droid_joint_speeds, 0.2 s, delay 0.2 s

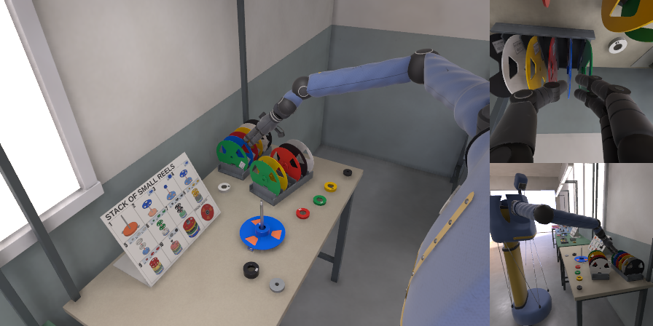R joints 78 67 -91 93 -38 -18 17, 932 -547 194, 65 5 -76, -2 100 5, 12, tips 0 -18 176, 15 16 178, -15 16 178. Torso joints 837. Base. Camera 208 611 1040, 45 -68 -58, -85 -52 -4

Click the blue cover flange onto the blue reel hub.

[-0.07, -0.08, 0.00, -0.13, 0.08, 0.02, -0.04, 0.92, 0.000, 0.000, 0.000, 0.000, 0.000, 0.000, 0.000, 0.000, 0.000, 0.003, 0.000, 0.000, 0.00]
